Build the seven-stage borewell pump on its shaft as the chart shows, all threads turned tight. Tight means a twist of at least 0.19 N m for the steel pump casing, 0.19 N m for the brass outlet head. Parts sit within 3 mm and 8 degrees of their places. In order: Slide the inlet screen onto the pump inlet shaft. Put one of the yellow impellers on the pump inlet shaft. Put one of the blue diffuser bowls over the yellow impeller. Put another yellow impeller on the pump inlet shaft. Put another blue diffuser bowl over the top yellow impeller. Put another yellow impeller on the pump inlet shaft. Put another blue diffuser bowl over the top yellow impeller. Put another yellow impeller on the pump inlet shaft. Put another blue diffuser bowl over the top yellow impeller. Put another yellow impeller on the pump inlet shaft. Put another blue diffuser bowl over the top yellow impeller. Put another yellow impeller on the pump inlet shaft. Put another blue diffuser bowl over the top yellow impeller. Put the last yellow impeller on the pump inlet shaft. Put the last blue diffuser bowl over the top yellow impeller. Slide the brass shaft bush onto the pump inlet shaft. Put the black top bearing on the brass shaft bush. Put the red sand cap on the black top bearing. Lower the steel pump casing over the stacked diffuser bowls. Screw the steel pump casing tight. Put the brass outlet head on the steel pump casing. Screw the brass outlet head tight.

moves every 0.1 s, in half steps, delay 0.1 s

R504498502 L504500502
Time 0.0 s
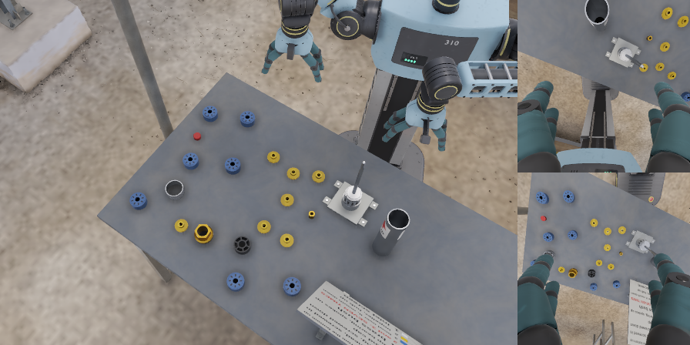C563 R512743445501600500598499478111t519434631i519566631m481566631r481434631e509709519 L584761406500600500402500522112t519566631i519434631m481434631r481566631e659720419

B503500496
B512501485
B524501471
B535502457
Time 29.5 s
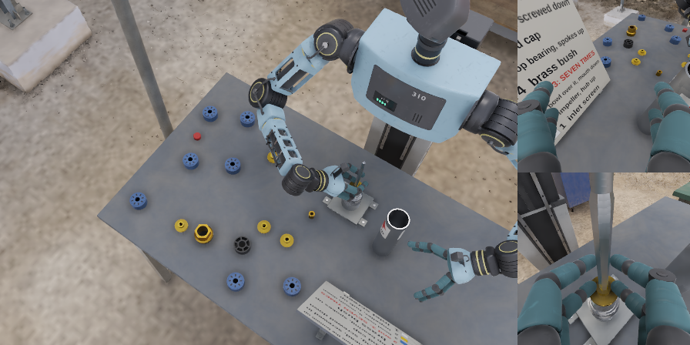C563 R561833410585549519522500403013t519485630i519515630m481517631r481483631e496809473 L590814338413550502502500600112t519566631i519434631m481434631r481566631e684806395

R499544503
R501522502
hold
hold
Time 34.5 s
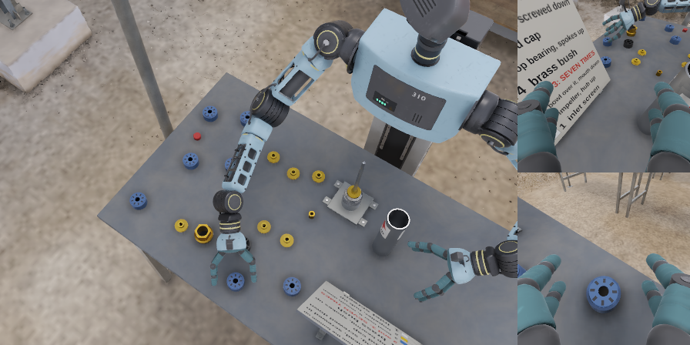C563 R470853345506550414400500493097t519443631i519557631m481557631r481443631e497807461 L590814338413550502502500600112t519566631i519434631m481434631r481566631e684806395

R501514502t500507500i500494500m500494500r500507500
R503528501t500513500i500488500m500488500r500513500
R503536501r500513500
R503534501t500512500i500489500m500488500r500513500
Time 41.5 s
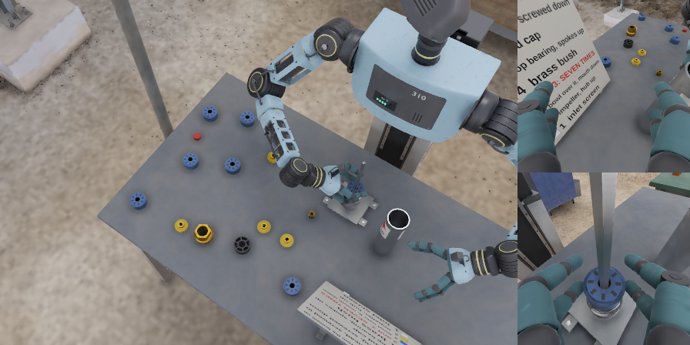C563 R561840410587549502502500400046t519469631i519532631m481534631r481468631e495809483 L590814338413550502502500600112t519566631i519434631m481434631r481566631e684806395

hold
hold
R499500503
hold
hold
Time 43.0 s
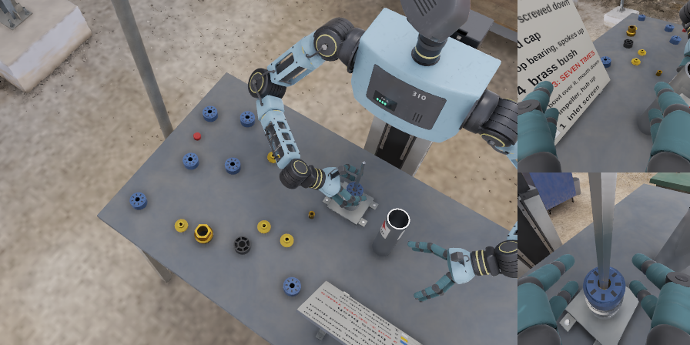C563 R561841410587550502502500400065t519459631i519540631m481541631r481459631e495809483 L590814338413550502502500600112t519566631i519434631m481434631r481566631e684806395

R458492501
R432490500
R408490497500506500500
R394494493500514500500
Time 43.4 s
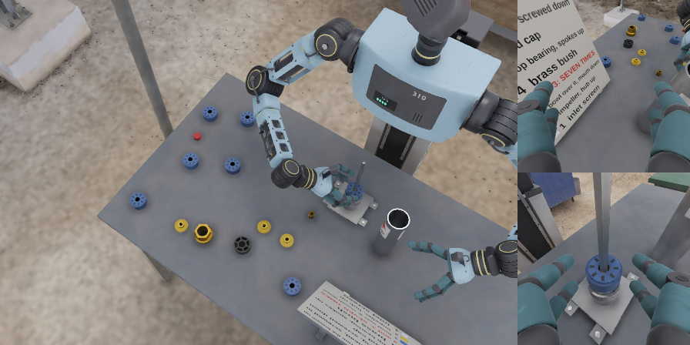C563 R553840409587550502502500400065t519459631i519540631m481541631r481459631e494808484 L590814338413550502502500600112t519566631i519434631m481434631r481566631e684806395

R392500486500526500500
R395506479500536500500e478474533
R399512474500544500500
R402514472500546500500
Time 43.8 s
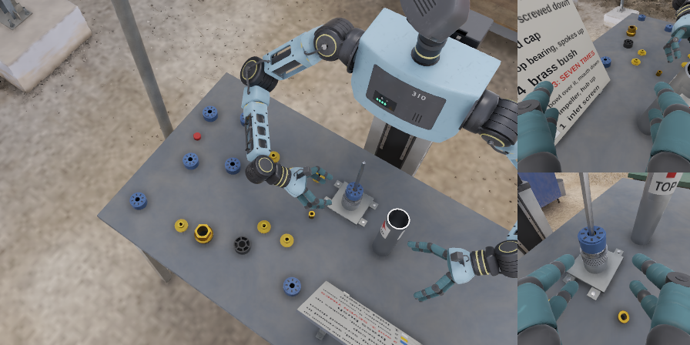C563 R535840406586549488486500401065t519459631i519541631m481541631r481459631e490803488 L590814338413550502502500600112t519566631i519434631m481434631r481566631e684806395

R404514471498548501500
R405514473498548501500
R405514473499548503500
R407514473501548502500
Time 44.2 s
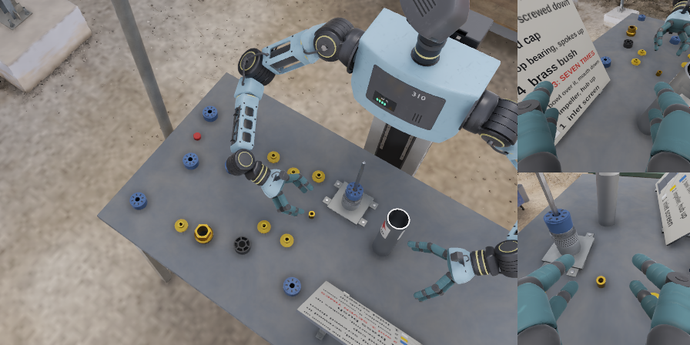C563 R518843400579549464459500409065t519459631i519541631m481541631r481459631e488801493 L590814338413550502502500600112t519566631i519434631m481434631r481566631e684806395

R406514472500548500500
R408516470500548500500
R413518470500546500500
R423524471500542500500
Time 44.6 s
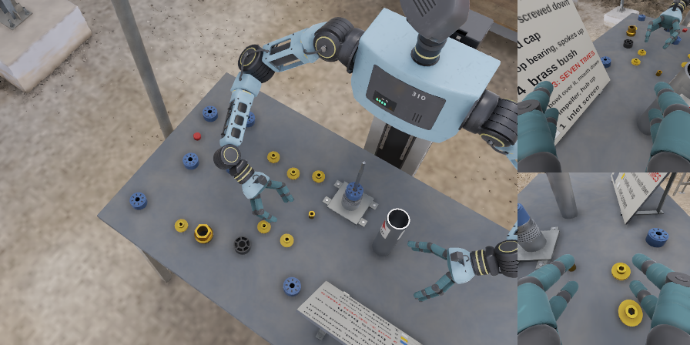C563 R501845395566550444435500424065t519459631i519541631m481541631r481459631e488800496 L590814338413550502502500600112t519566631i519434631m481434631r481566631e684806395

R446534475498532501500
R473540479499520503500
R493532488
hold
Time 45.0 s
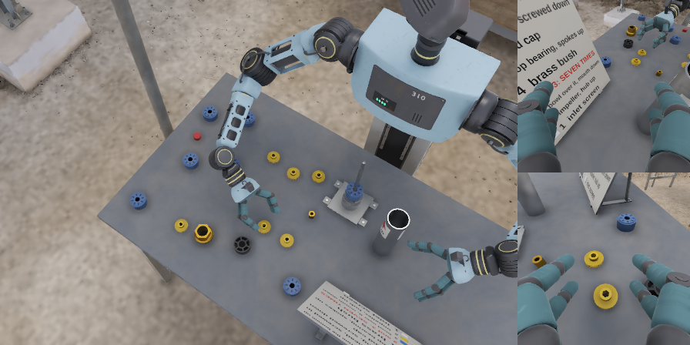C563 R491851390555550433423500436065t519459631i519541631m481541631r481459631e490802495 L590814338413550502502500600112t519566631i519434631m481434631r481566631e684806395

R502506499500502500500
R503500501
hold
R503500501t500506500i500495500m500494500r500506500
R501514502t500512500i500488500m500488500r500512500
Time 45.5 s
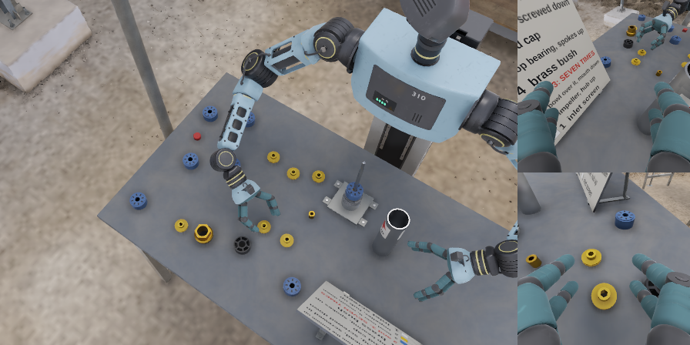C563 R491853389554550432422500437065t519459631i519541631m481541631r481459631e491803494 L590814338413550502502500600112t519566631i519434631m481434631r481566631e684806395

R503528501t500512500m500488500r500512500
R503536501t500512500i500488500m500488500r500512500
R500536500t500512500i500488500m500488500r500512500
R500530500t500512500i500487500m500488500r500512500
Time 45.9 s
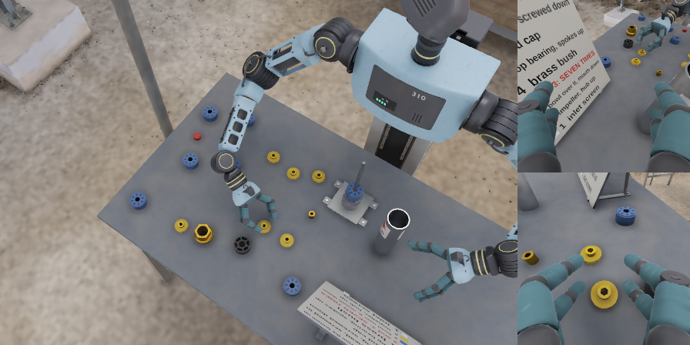C563 R492857389555550432422500437042t519471631i519530631m481530631r481470631e492805493 L590814338413550502502500600112t519566631i519434631m481434631r481566631e684806395

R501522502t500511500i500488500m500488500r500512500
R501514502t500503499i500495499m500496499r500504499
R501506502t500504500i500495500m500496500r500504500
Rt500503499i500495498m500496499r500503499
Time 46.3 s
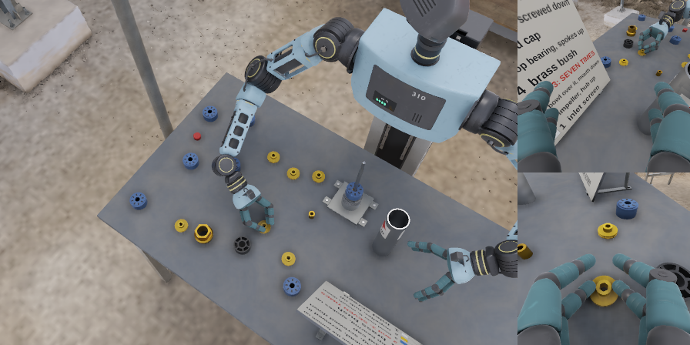C563 R492861389555550432422500437017t519484631i519517631m481518631r481483631e493807491 L590814338413550502502500600112t519566631i519434631m481434631r481566631e684806395

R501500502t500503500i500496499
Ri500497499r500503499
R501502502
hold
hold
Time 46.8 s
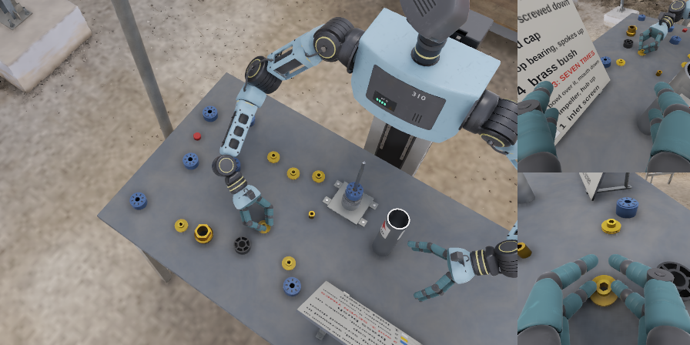C563 R492861389554550432422500437010t519486631i519513630m481517631r481483631e493807491 L590814338413550502502500600112t519566631i519434631m481434631r481566631e684806395

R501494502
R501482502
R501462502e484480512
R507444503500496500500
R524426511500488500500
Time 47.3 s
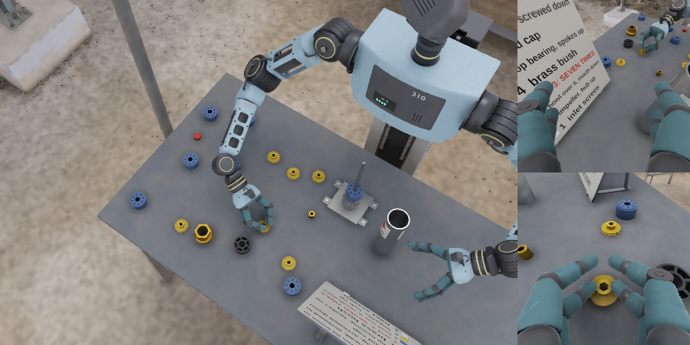C563 R492859389554550432422500437010t519486631i519513630m481517631r481483631e492806492 L590814338413550502502500600112t519566631i519434631m481434631r481566631e684806395

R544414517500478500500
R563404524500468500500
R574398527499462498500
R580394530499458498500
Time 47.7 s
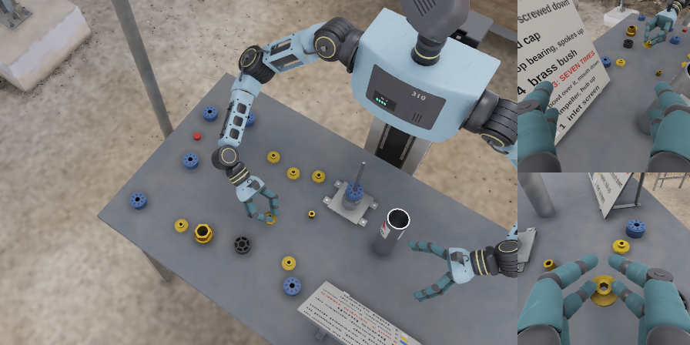C563 R498845391561550439429500430010t519486631i519513630m481517631r481483631e488800496 L590814338413550502502500600112t519566631i519434631m481434631r481566631e684806395

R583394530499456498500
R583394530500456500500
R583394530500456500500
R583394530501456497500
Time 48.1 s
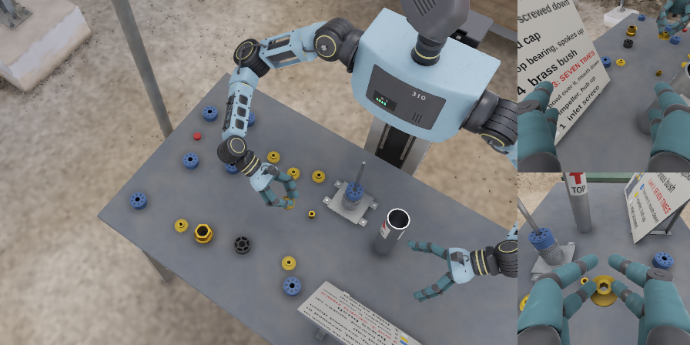C563 R512827397574550455448500414010t519486631i519513630m481517631r481483631e485795497 L590814338413550502502500600112t519566631i519434631m481434631r481566631e684806395

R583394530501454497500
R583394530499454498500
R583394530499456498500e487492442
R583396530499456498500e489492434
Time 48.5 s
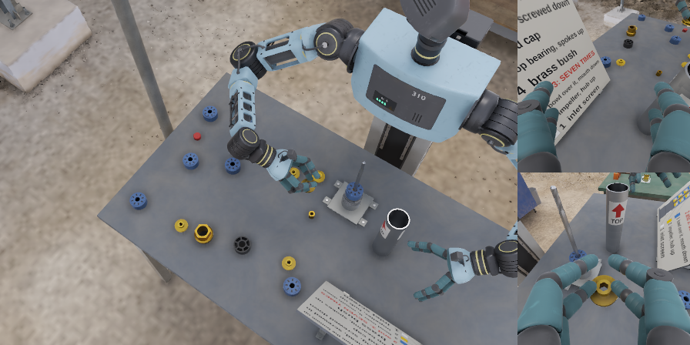C563 R526809402583550476472500404010t519486631i519513630m481517631r481483631e482793491 L590814338413550502502500600112t519566631i519434631m481434631r481566631e684806395

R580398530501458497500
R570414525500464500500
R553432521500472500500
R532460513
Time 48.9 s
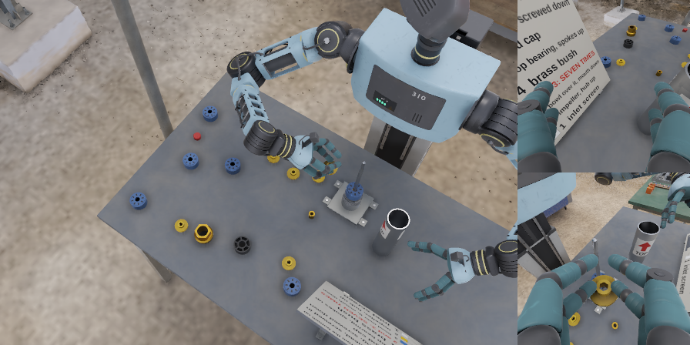C563 R540792407586550496496500400010t519486631i519513630m481517631r481483631e481791480 L590814338413550502502500600112t519566631i519434631m481434631r481566631e684806395

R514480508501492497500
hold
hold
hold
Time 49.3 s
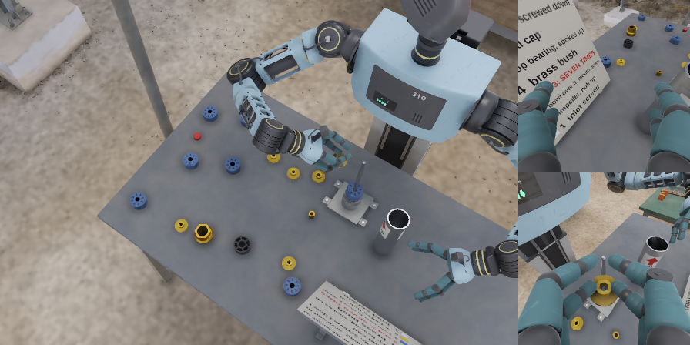C563 R544787409587550503503500400010t519486631i519513630m481517631r481483631e481791475 L590814338413550502502500600112t519566631i519434631m481434631r481566631e684806395

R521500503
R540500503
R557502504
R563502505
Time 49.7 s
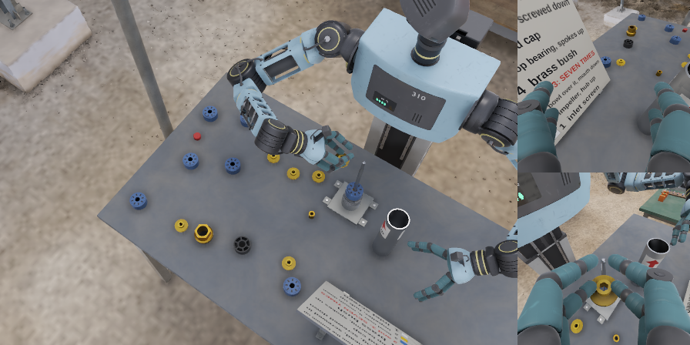C563 R547787409587550503503501400010t519486631i519513630m481517631r481483631e481791474 L590814338413550502502500600112t519566631i519434631m481434631r481566631e684806395

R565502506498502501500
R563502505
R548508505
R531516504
